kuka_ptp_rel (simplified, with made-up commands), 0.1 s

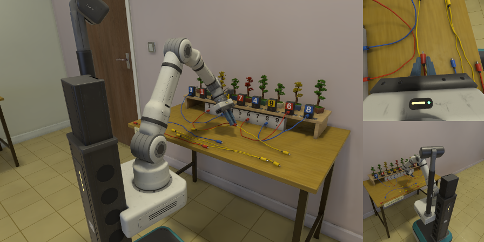R joints -16 28 102 -39 64 123, 580 20 82, 5 -58 -81, -100 -10 0, 13. Torso joints 310. Base. Camera -370 -766 568, 57 74 -36, 78 -63 -4

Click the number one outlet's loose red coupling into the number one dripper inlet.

PTP_REL {A1 -1.60, A2 -0.50, A3 0.21, A4 -0.59, A5 -1.22, A6 -1.74}
GRIP(0.3)
